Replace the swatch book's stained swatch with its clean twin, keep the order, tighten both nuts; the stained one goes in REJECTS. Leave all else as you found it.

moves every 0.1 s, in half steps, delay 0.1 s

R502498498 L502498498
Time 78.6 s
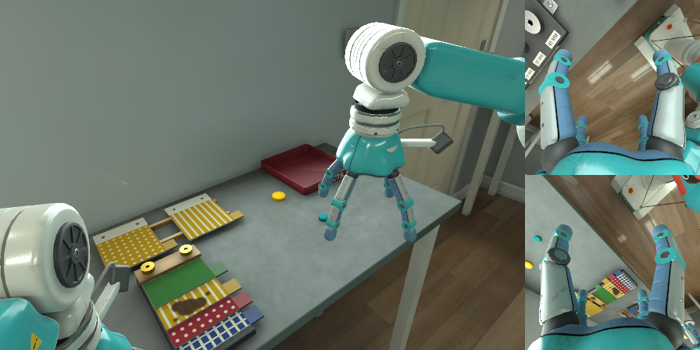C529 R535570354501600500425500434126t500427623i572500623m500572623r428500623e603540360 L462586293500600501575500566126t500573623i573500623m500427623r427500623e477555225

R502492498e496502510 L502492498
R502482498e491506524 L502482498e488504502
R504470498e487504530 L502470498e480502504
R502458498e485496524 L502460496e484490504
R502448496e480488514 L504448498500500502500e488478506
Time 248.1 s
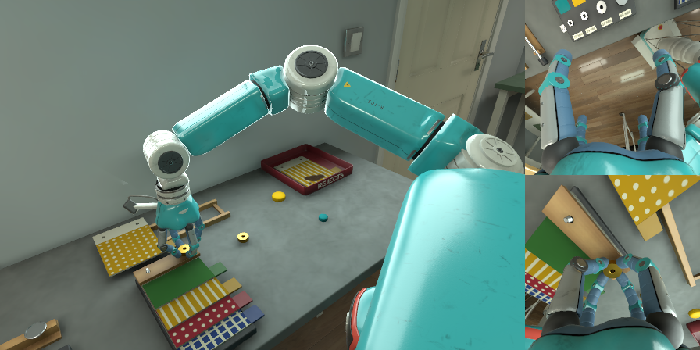C529 R457613384500600500571500571019t500484623i516500623m500516622r484500623e521536409 L426546276500600501547500588126t500573623i573500623m500427623r427500623e458526220

R502496500500442500500t500498500i501500500m500501500r499500500
R502496500500410502500t500497500i503500500m500503500r498500500
R502498500500396502500t500497499i503500499m500503499r497500499e500514512
R502498500502392500500
R502496498502392500500i502500500
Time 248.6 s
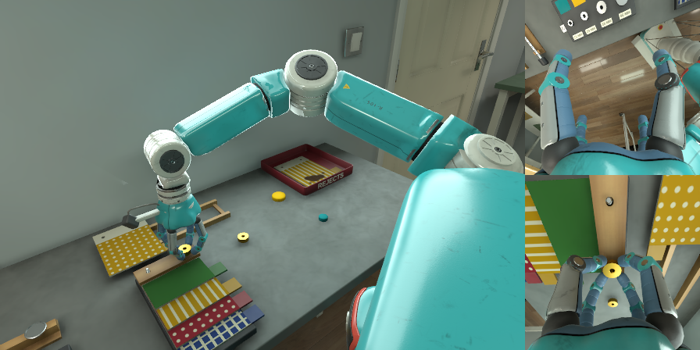C529 R457613384500600500507500600026t500480623i520500623m500519622r481500623e521538411 L426546276500600501547500588126t500573623i573500623m500427623r427500623e458526220

R502498498500392500500m500501500r498500500
R502498500500392500500t500499501m500501501e500518510
R502498500500392500500m500501501
R500496498500392500500i501500500e496512502
R502496500502392500500t500499500m500501500r499500500
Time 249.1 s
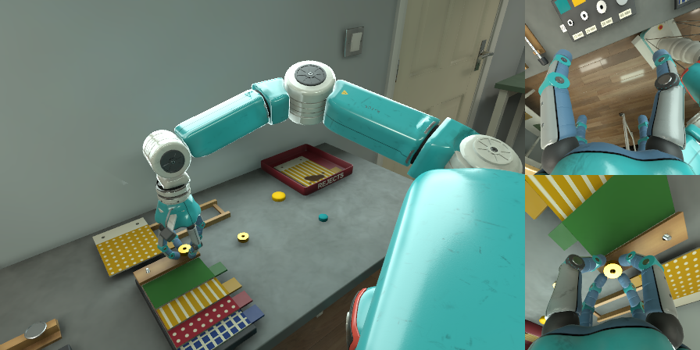C529 R457613384500600500418500558029t500479623i521500623m500521623r479500623e521544414 L426546276500600501547500588126t500573623i573500623m500427623r427500623e458526220

R502496498502392502500
R502498498500392500500
R502498500500392500500e498512504
R502498500502392500500
R502496498502392500500
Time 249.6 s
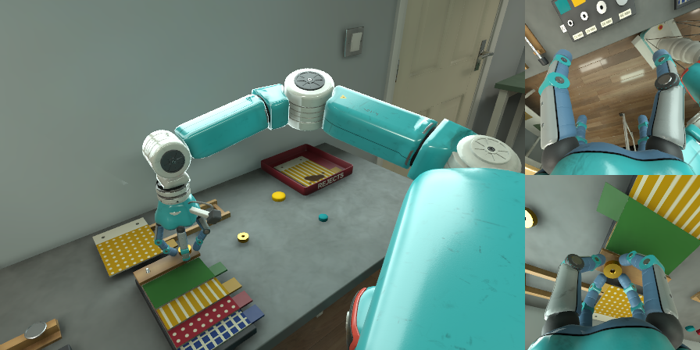C529 R457613384500600500413500451031t500478623i522500623m500522623r478500623e521548416 L426546276500600501547500588126t500573623i573500623m500427623r427500623e458526220

R500498498500392500500e500510502
R500498500500392500500
R502496500500392500500
R502496498500392500500e502508504
R502496500500392502500
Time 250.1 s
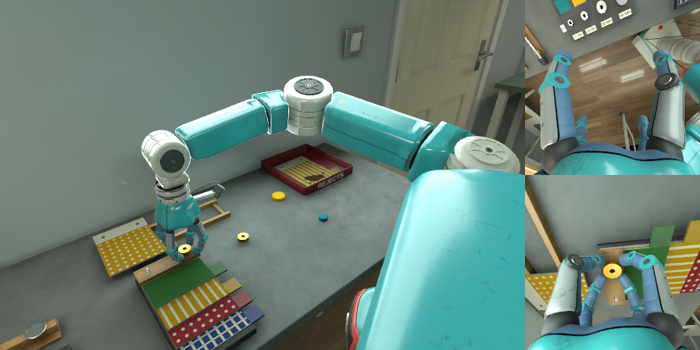C529 R457613384500600500486500401031t500478623i522500623m500522623r478500623e521551417 L426546276500600501547500588126t500573623i573500623m500427623r427500623e458526220

R502498498502392502500
R502500500502392500500
R502498498500392500500e498508500
R502496498500392500500
R502496500502392502500
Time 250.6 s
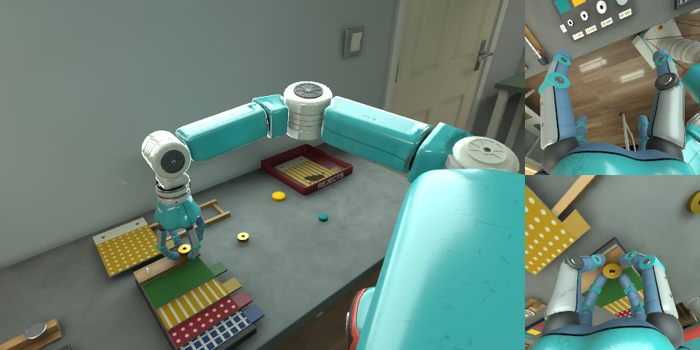C529 R457613384500600500578500437031t500478623i522500623m500522623r478500623e521553417 L426546276500600500547500588126t500573623i573500623m500427623r427500623e458526220

R502496500500392502500e500502502
R502496500500392500500
R500496500502400500500
R502500498500438500500
R502498498500478500500
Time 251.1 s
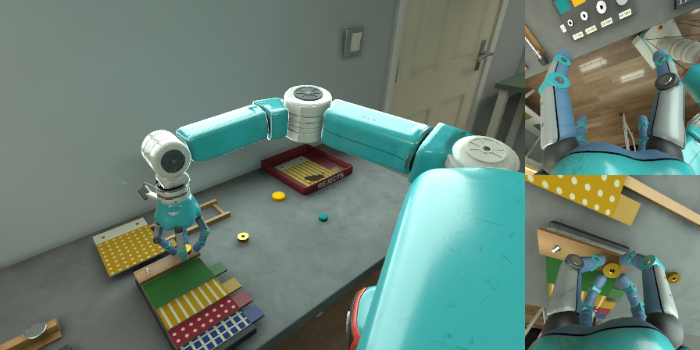C529 R457613384500600500596500527031t500478623i522500623m500522623r478500623e521555418 L426546276500600501547500588126t500573623i573500623m500427623r427500623e458526220

hold
hold
R502496500t500504500i496500500m500496500r504500500
R502494500500506500500t500505500
R502494500500520502500t500505500i495500500m500496500r504500500
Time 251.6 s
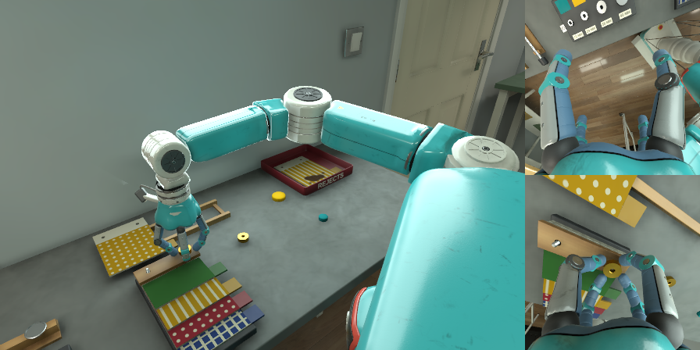C529 R457613384500600500596500529026t500481623i520500623m500520623r480500623e521555418 L426546276500600501547500588126t500573623i573500623m500427623r427500623e458526220

R500496500500536502500t500505500i495500500m500495500r505500500
R502498500498566500500t500500499i495500500e502492500
R502498498498592498500t500501500i499500500m500499500r501500500
R502498500500602498500t500506497i492500496m500492496r508500496
R502498500500606500500t500512494i485500491m500485492r515500492
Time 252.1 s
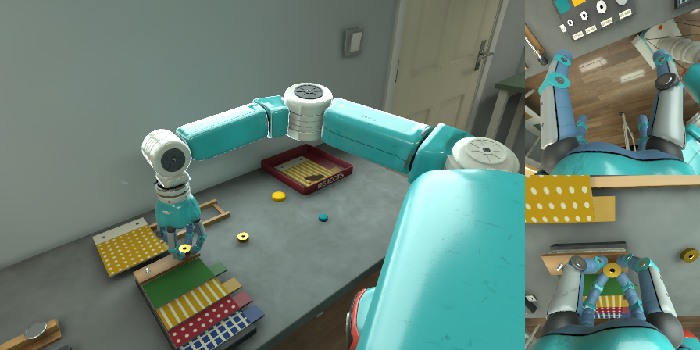C529 R457612384500600500593500464021t500482623i517500624m500517623r482500623e521554418 L426546276500600501547500588126t500573623i573500623m500427623r427500623e458526220

R502498498500608500500t500515492i480500488m500481489r519500489e502488498
R502496498500608500500t500514493i481500490
R502496498500606500500i482500490
R502496500498606500500e502490500
R502496500498608500500
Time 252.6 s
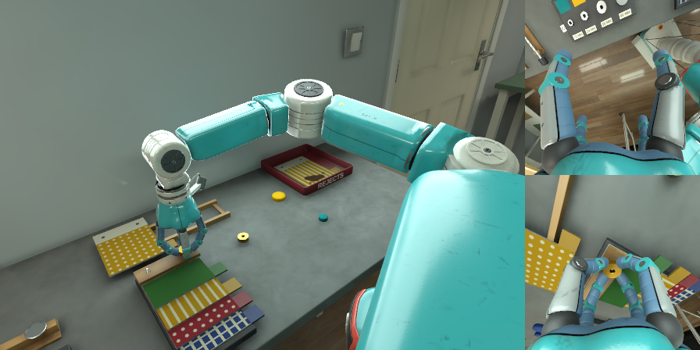C529 R457613384500600500518500402019t500484623i516500622m500516622r484500622e521552417 L426546276500600501547500588126t500573623i573500623m500427623r427500623e458526220

R502496500500606500500
R502496498500606500500e498488494
R502496500500606500500
R502496500498608500500
R502496500498608500500e502488498
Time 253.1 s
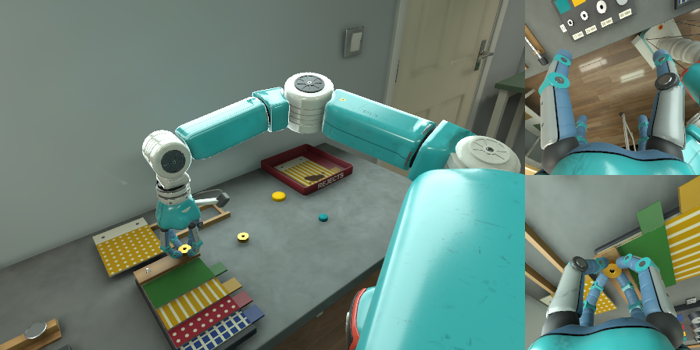C529 R457613384500600500434500425019t500484623i516500622m500516622r484500622e521549416 L426546276500600501547500588126t500573623i573500623m500427623r427500623e458526220

R502496500500606500500
R502496498500606500500e500486494
R502496500498606500500
R502496500498606500500e500486494
R502496500500608500500
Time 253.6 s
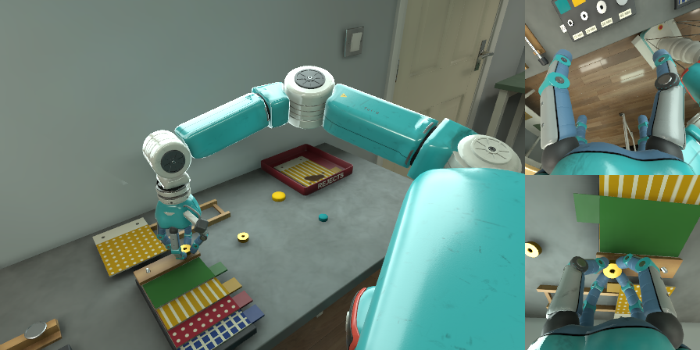C529 R457613384500600500403500526019t500484623i516500622m500516622r484500622e521545415 L426546276500600500547500588126t500573623i573500623m500427623r427500623e458526220

R502496500500608500500
R502496500498606500500e500486494
R502496498498606500500
R502496498500608500500e500480488
R502496498500606500500
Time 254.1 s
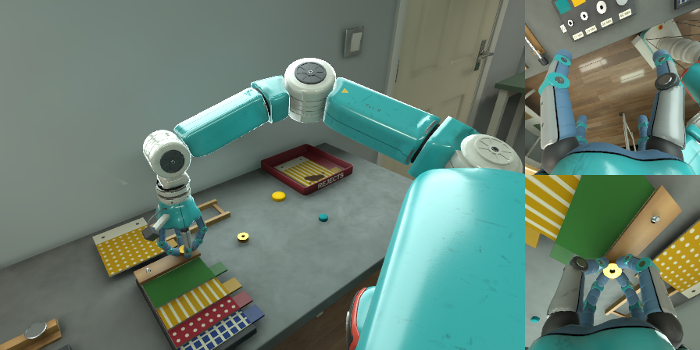C529 R457613384500600500471500596019t500484623i516500622m500516622r484500622e521541413 L426546276500600500547500588126t500573623i573500623m500427623r427500623e458526220

R502496498500606500500
R502496498500606500500e500482488
R502496498500606500500
R502496498500600500500e500482486
R502496498500562500500
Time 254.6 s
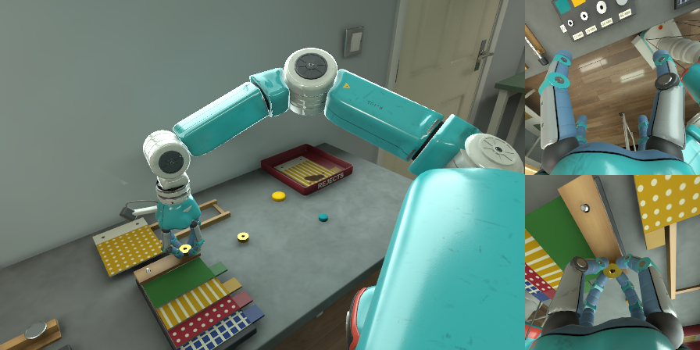C529 R457613384500600500557500582019t500484623i516500622m500516622r484500622e521537410 L426546276500600501547500588126t500573623i573500623m500427623r427500623e458526220

R500496498500522500500
hold
hold
R502496498500490502500t500510495i486500493m500486493r514500493
R502496500500476502500t500503499i495500498m500495498r505500498
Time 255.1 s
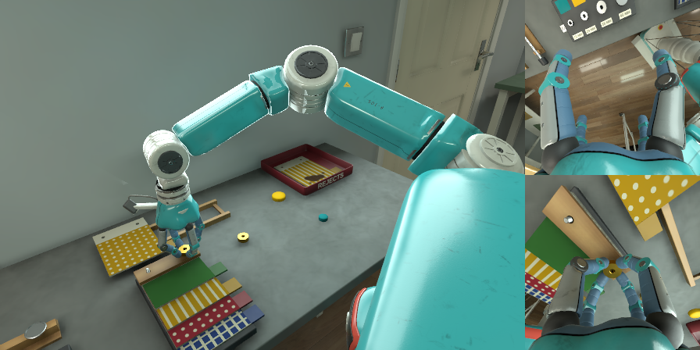C529 R457613384500600500571500571019t500484623i516500622m500516622r484500622e521536409 L426546276500600501547500588126t500573623i573500623m500427623r427500623e458526220

R502496500500442500500t500499500i501500500m500501500r499500500
R502498500500410500500t500498500i502500500m500502500r498500500e500514510
R502498500500396500500t500497500i503500500m500503500r497500500
R502496500502392500500
R502498500502392500500e500514508
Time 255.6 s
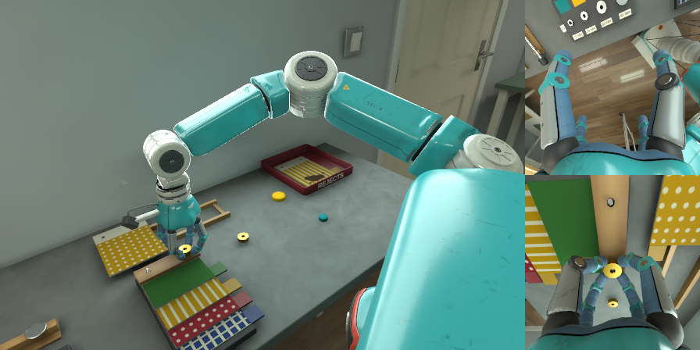C529 R457613384500600500507500600025t500481623i519500623m500519623r481500623e521539411 L426546276500600501547500588126t500573623i573500623m500427623r427500623e458526220

R502498498500392500500t500499500i501500500
R502498498500392500500t500499500i502500500m500501500r499500500
R502498500502392502500t500498500m500502500
R502496500502392502500r498500500e498512506
R502496500500392500500
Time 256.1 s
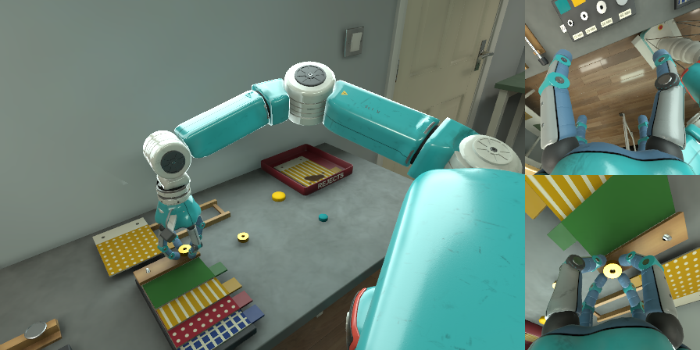C529 R457613384499600500418499558029t500479623i521500623m500521623r479500623e521544414 L426546276500600501547500588126t500573623i573500623m500427623r427500623e458526220

R502498498500392500500
R502498500502392500500e498510502
R500496500502392500500
R500496498500392500500
R502498498500392500500e502512506
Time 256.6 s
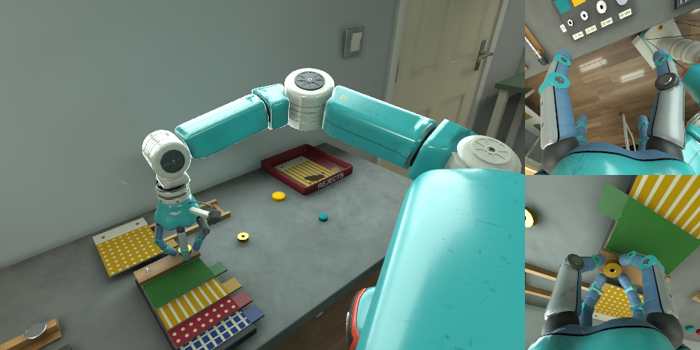C529 R457613384500600500413500451030t500478623i522500623m500522623r478500623e521548416 L426546276500600501547500588126t500573623i573500623m500427623r427500623e458526220

R502498500502392502500
R502496498502392500500
R502498500500392500500e498510502
R502498500500392500500
R502498500502392500500
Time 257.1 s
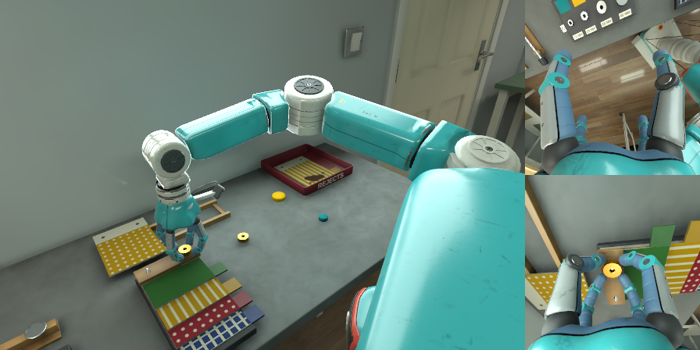C529 R457613384500600500487500401030t500478623i522500623m500522623r478500623e521551417 L426546276500600501547500588126t500573623i573500623m500427623r427500623e458526220

R502496498502392500500
R502496498500392502500e498508502
R502498498500392502500
R502498500500392500500
R502498500502392500500e500502500
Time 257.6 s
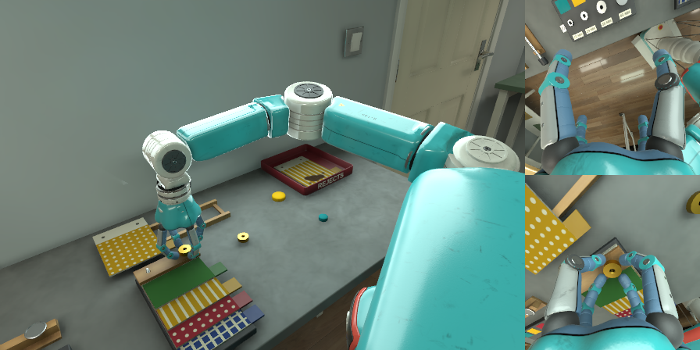C529 R457613384500600500584500446030t500478623i522500623m500522623r478500623e521555418 L426546276500600501547500588126t500573623i573500623m500427623r427500623e458526220

R500496500502392502500
R502496498500392500500
R502498498500400500500
R502498500500438500500
R502496500500478500500
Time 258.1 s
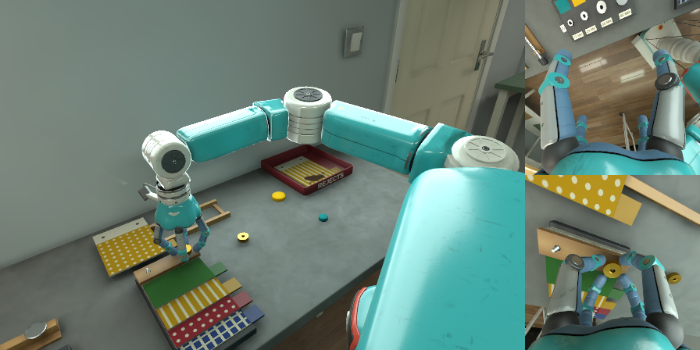C529 R457613384500600500595500530030t500478623i522500623m500522623r478500623e521556418 L426546276500600501547500588126t500573623i573500623m500427623r427500623e458526220

hold
hold
R500496498500502502500t500504500i496500500m500497500r503500500
R500494498500506502500t500505500i495500500m500496500r504500500
R502494500500514500500t500505500i495500500m500496500
R502496500500528500500t500505500i495500500m500496500r504500500e500492498
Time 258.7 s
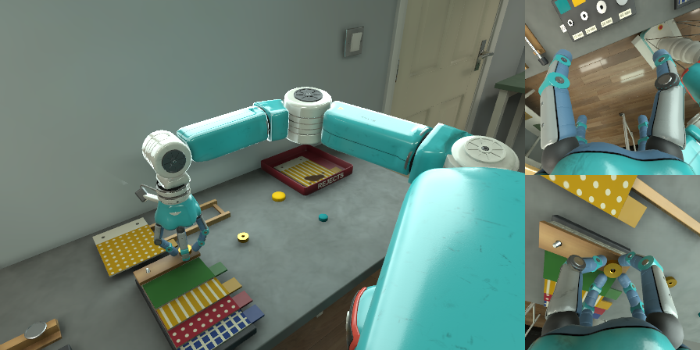C529 R457613384499600500596501528024t500482623i519500623m500519623r480500623e521556418 L426546276500600501547500588126t500573623i573500623m500427623r427500623e458526220

R502498500500560500500t500501500i499500500m500496500r504500500
R502498498500588500500m500501500r504500500
R502498498500600500500t500509496i487500494m500489495r511500495e502490498
R502500500500604500500t500517491i475500486m500478487r521500488
R502498500498604498500t500518490i474500485m500476486r521500487
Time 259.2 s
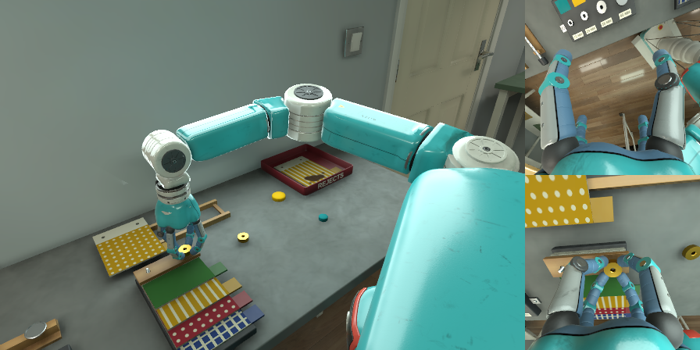C529 R457613384499600500591501459020t500484623i517500623m500517623r484500623e521554418 L426546276500600500547500588126t500573623i573500623m500427623r427500623e458526220

R502498498498604500500t500516491i477500486m500478488r520500488
R502498498500604500500m500479488e500488496
R502498498500604500500t500516491i476500485m500478487r521500487
R502498498498604500500t500518489i473500483m500475485r524500485
R502498498498604500500t500519488i472500481m500474483r525500483e502488498
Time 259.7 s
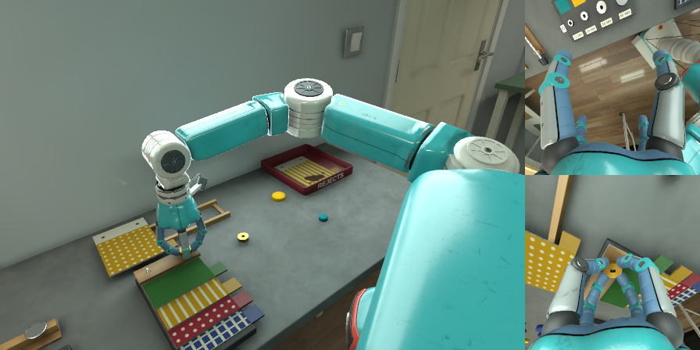C529 R457613384500600501526501403019t500485623i516500623m500517622r484500622e521552417 L426546276500600501547500588126t500573623i573500623m500427623r427500623e458526220

R502498498498604500500t500521487i470500479m500471481r527500481
R502498498500604500500
R502498498500604500500
R502500498498604500500e500488496
R502500498498604500500
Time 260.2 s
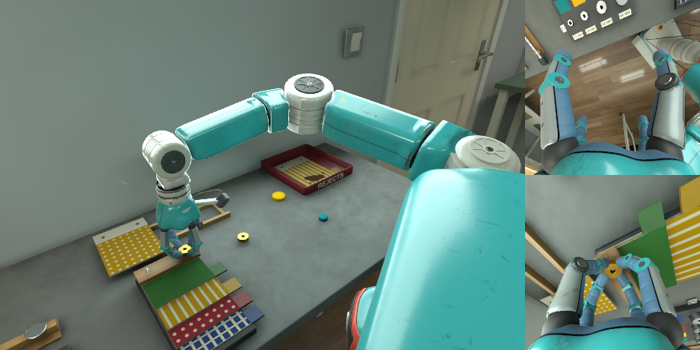C529 R457613384500600500434500425018t500485623i516500623m500516622r484500622e521550416 L426546276500600501547500588126t500573623i573500623m500427623r427500623e458526220

R500500498500604500500
R500500498500604500500
R500500498498604500500e500486494
R500500498498606500500
R500500498500606500500
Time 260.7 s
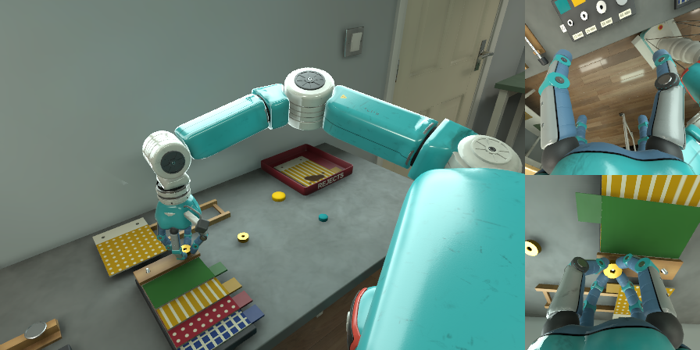C529 R457613384500600500403500523018t500485623i516500623m500516622r484500622e521545415 L427546276499600501547500588126t500573623i573500623m500427623r427500623e458526220

R500500498500604500500
R500502500500602502500e500484492
R500502500500596502500
R500502500500588500500
R500502500498578500500
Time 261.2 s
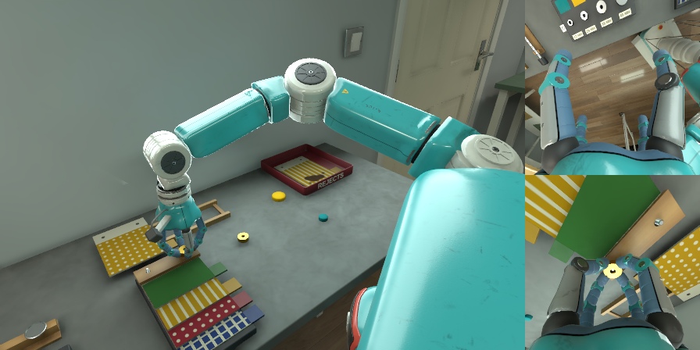C529 R457613384499600500454500589018t500485623i516500623m500516622r484500622e521542413 L427546276500600501547500588126t500573623i573500623m500427623r427500623e458526220

R500502500500568500500e500488492
R500502500500560500500
R500502500500552500500
R502502500500540500500
R502502500500526500500
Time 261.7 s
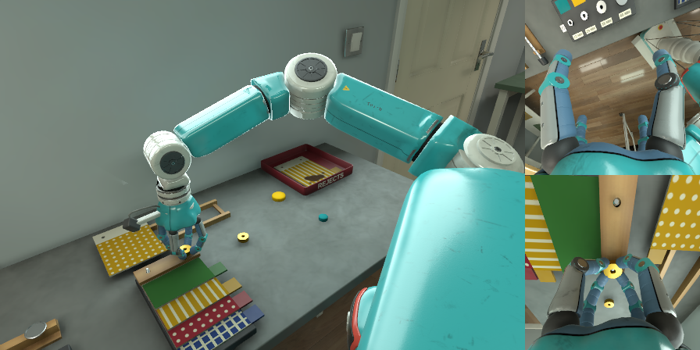C529 R457613384500600500518500598018t500485623i516500623m500516622r484500622e521539412 L427546276499600501547500588126t500573623i573500623m500427623r427500623e458526220

R502502500500520500500
R502502500500518500500
R502502500500518500500m501471481r527500482
R502502500500518500500m501471481
R502502500500518500500m501471481
